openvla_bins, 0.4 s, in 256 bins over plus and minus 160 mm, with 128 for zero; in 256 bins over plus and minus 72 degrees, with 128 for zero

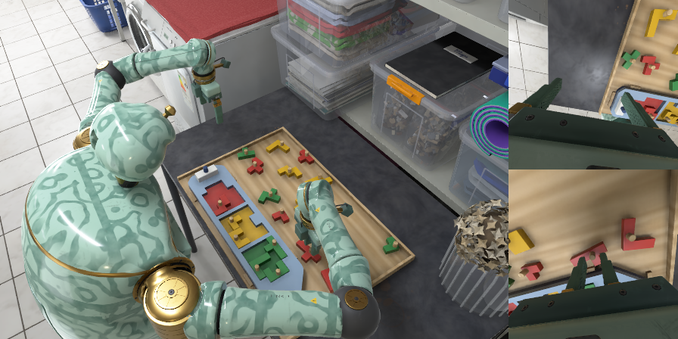R 153 204 1092, 6 67 74, 43 65 -62, 25. L -140 -194 1329, 7 67 74, 51 61 -61, 110. Base. Camera 1014, -7 -67 -74

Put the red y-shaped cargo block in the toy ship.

129 130 129 128 128 128 59 128 128 128 128 128 128 255 128 128 128
